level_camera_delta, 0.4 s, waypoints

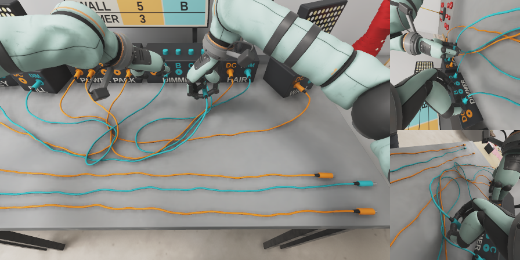R 29 324 356, 28 96 1, -96 28 -1, 0, tips 14 30 89, 16 48 91, 5 38 53. L -107 289 397, -15 82 56, -97 0 -26, 8, tips 15 -25 91, 15 -54 91, 6 -37 62. Base. Head 0 34. Camera 1204, 0 79 61, 100 0 0

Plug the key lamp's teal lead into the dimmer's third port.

R500500500500501500499t504519489i504483488m500500500 L500500501500500500499t500500500i501501499m500500499 B552532502 E499499
